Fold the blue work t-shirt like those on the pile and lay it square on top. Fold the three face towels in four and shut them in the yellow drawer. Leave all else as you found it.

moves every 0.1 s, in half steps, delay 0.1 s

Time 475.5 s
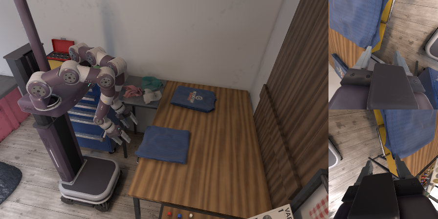C540 R447755473556582495580444476065e430641480 L455755513554583484417556508066e439641511

R497504490494496492500 L501504509503504490500
R497506485491492487505 L503508515504508485503
R497514482487490482500 L507514520504510478500
R500518480485488476500 L508520521504512472500
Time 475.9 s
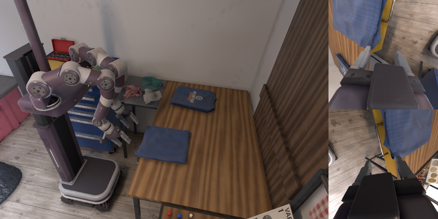C540 R447757471561579493577439482071e430645479 L455756515559579484422561512072e439646512

R503520480486492471500 L510522517501508467500
R505522484491496467500 L509522513494504465500
R506524488494498465500 L511522509491502464500
R507524490496500464500 L512524506490500465500
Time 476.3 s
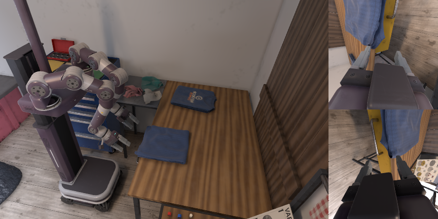C540 R448761467577564491563423493071e427661477 L458761519575563480439577516072e438663515

R506522491495500466500 L509524506489500468500
R505518494497500472500 L507518502493500473500
R503514498497500480500 L504512499496498481500
R502508499499500488500 L502508499496500488500
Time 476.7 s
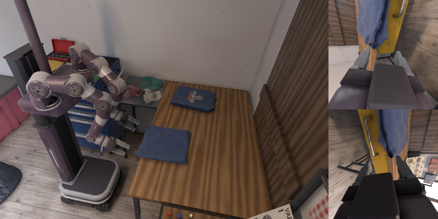C540 R450767465590543489543410495071e421678476 L461767520587543476459590511072e433679518

R500504500500500493500 L500504500
L498500501499500498500
hold
hold
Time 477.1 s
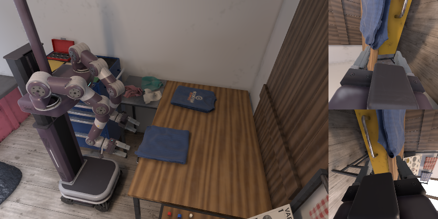C540 R450768465592537489537407496071e419682476 L461768520589538476464593509072e431683519

L500500500
R501498502 L502500499
R506498501500500500503 L503498498500500500503
R508498501 L509498496
R514498502500500500506 L515498494500500500508
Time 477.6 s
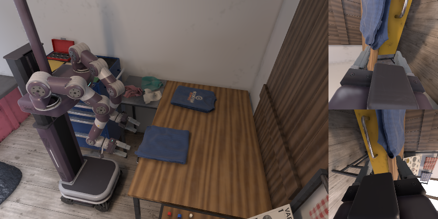C540 R451768465592537489537407496075e419682476 L462768519589537476464593509073e431683519

R520498503 L520498493
R524496502500500500506 L526498491500500500506
R527496500 L529498492
R527498500 L527498493
